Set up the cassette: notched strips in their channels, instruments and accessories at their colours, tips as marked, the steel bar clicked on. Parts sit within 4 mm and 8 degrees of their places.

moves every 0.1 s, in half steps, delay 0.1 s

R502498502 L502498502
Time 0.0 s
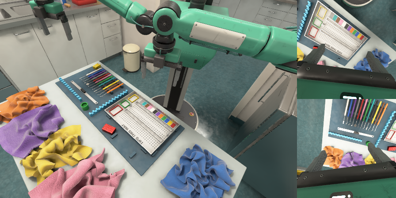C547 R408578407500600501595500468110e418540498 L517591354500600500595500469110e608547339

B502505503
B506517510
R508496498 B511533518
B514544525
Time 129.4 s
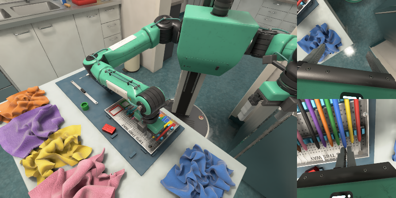C547 R508642325500600500572500431005e448603393 L594591314500600501600500504110e683552332

R500524502
R500522502
R502514502
R502506502
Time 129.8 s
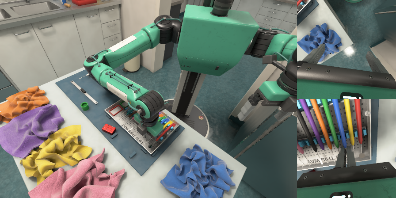C547 R508646324500600500572500431005e448605394 L594591314500600501600500504110e683552332

R500500502500500500505
R500498502
hold
hold
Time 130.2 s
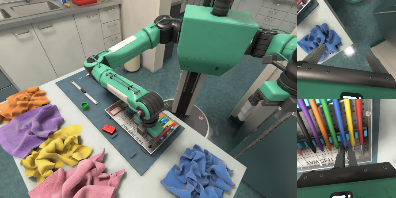C547 R508647325500600500572500431009e448606394 L594591314500600501600500504110e683552332

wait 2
R500478502
R497460507
R479454527
R457464549
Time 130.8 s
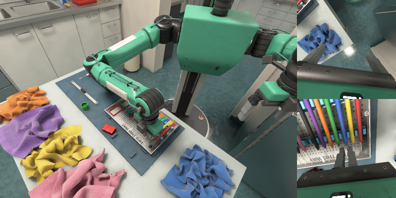C547 R508642325500600500572500431009e448604394 L594591314500600501600500504110e683552332

R436478568
R428492577
R426498578500500500500e452482597
R428498577e457474600
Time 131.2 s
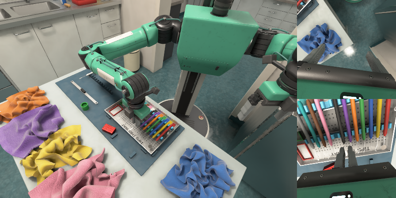C547 R494638339500600500572500431009e438601408 L594591314500600501600500504110e683552332

R428498579
R428498579
R426498580
R426498580
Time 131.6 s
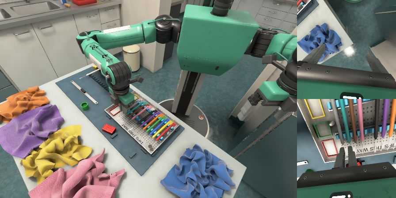C547 R478638356500600500572500431009e430595431 L594591314500600501600500504110e683552332

R426498580
R428498577
R430498577
R428498579
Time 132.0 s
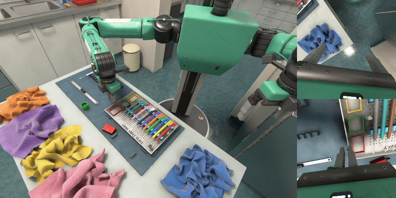C547 R462638372500600500572500431009e428586456 L593591314500600501600500504110e683552332

R428498579
R426498580
R428498577500498500500e529454586
R426498578e532460581
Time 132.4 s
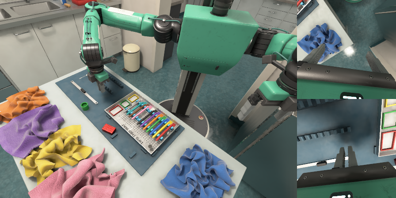C547 R446638389500600500572500431009e431574478 L594591314500600501600500504110e683552332

R428498577e534462571
R428496579e535462566
R430498579e534470559
R428498577
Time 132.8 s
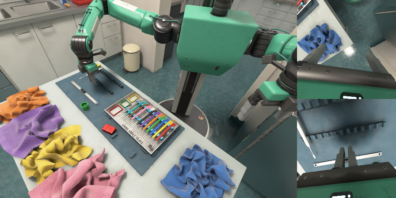C547 R430638405501600500573500431009e439565494 L593591314500600501600500504110e683553332

R430500577
R431502575
R452512554
R472518532
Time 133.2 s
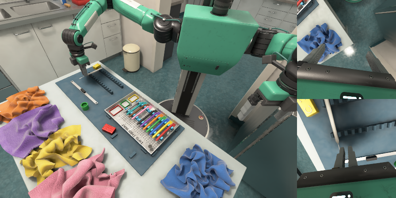C547 R416639421501600500573500431009e446560505 L594591314500600501600500504110e683552332

R489514514
hold
R502498502
hold
hold
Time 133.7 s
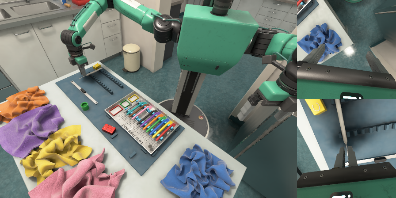C547 R413642423500600500573500431009e447559506 L594591314500600501600500504110e683552332

hold
hold
R504498499
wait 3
R502502502
R502510502
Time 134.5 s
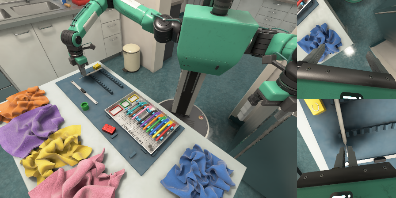C547 R413642423500600500573500431009e447559506 L593591314500600501600500504110e683552332

R502518500
R502524500
R502520502
R502514502498500502500
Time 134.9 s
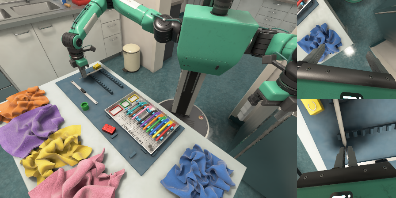C547 R413646423500600500573500431009e446559504 L593591314500600501600500504110e683552332

hold
hold
hold
R502498500500500500497
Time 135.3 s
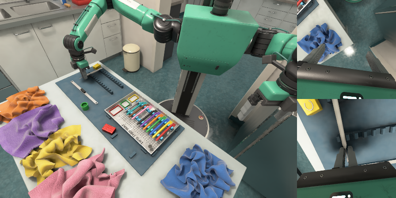C547 R413648423499600500573500431009e446559504 L594591314500600501600500504110e683552332

hold
hold
R502498502500500500497
hold
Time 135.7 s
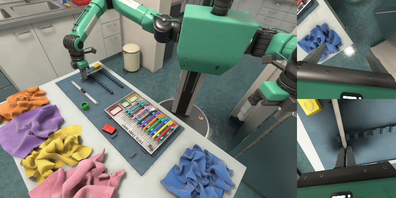C547 R413648423500600500573500431005e446560504 L593591314500600501600500504110e683552332

hold
R502496502500500500506
R502492502
R502484502
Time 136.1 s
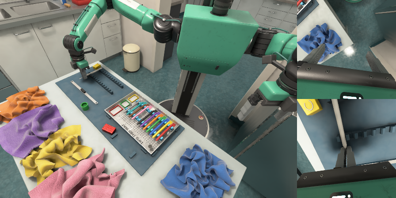C547 R413648423500600500573500431004e446560504 L593591314500600501600499504110e683552332

R502478502e503506506
R502472502
R502468502
R502466502
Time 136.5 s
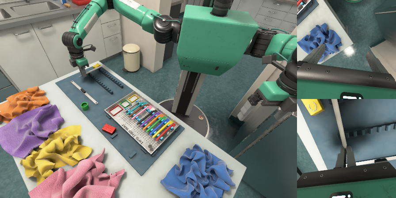C547 R413643423500600500573500431004e447560505 L594591314500600501600500504110e683553332

R502472502
R502480502
R502488502
hold
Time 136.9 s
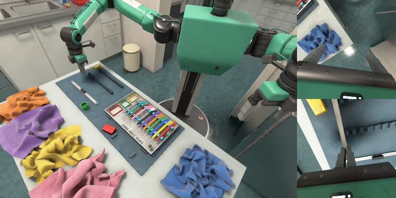C547 R413638423500600500573500431004e448559506 L594591314500600501600500504110e683553332

hold
hold
R516498487
R533498469
R553498447
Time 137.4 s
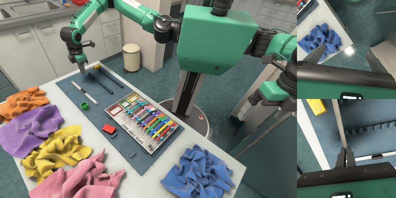C547 R414638422500600500573500431004e447559506 L593591314500600501600499504110e683553332

R566496432
R575496424
R577498424e462534442
R581498423e459546439
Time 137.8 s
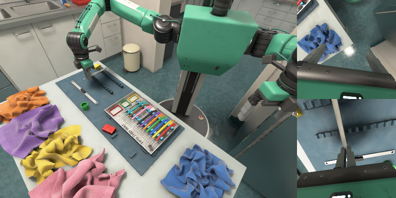C547 R427638408499600500573501431004e442562498 L594591314500600501600499504110e683553332

R578498421
R578498421
R578500421
R578496421
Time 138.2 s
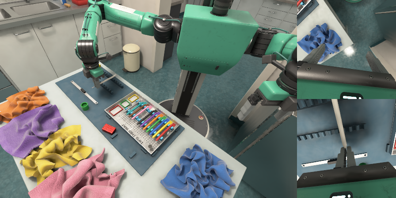C547 R443638392499600500573500431004e433572484 L593591314501600501600499504110e683552332

R576496422
R578498421
R578498421500502500500
R578496421
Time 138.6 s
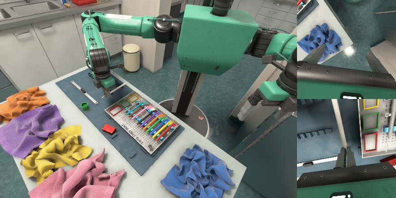C547 R459638375500600500573500431004e428583462 L593591314501600501600499504110e683552332

R578498421
R577498424
R578498421
R579498423e528534384
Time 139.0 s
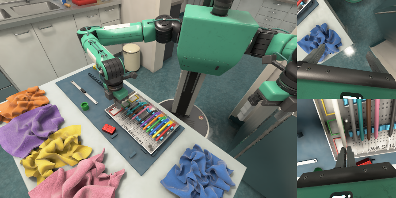C547 R475638358500600500572501430004e429594437 L593591314501600501600499504110e683552332

R574502428e534524391
R555510446
R534516467
R514512487
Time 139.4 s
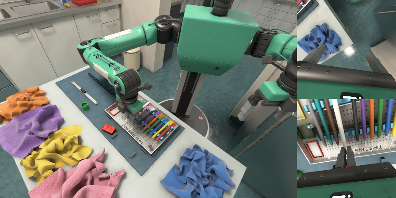C547 R490640343499600501572501431004e435600416 L594591314500600501600500504110e683552332

hold
hold
hold
R502498502
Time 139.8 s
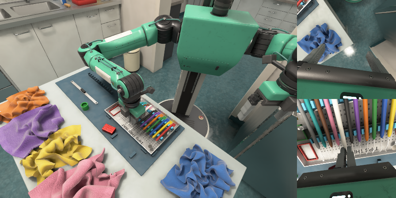C547 R491641341500600500572500431004e436601414 L594591314500600501600500504110e683552332

hold
R502500502
R502504502
R500512502
R500522502
